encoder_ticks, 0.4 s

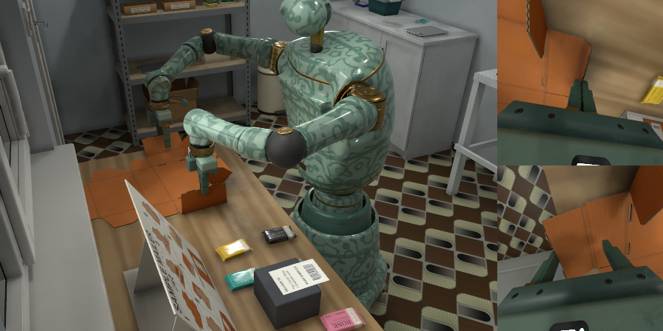R joints 114 55 -114 95 -107 84 -170, 552 -321 41, 1 7 -100, -5 100 7, 80. L joints 106 26 -96 96 -122 102 -138, 533 90 71, 1 0 -100, -5 100 0, 2. Torso joints 193. Base. Camera 855 1195 827, -33 -79 -51, -92 39 -1
3351,2679,755,3131,827,2998,119,80,3252,2340,957,3144,658,3203,479,2,193,0,0,2048

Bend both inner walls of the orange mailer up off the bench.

3378,2657,770,3159,832,3032,154,80,3252,2340,957,3143,659,3202,478,0,193,0,0,2048
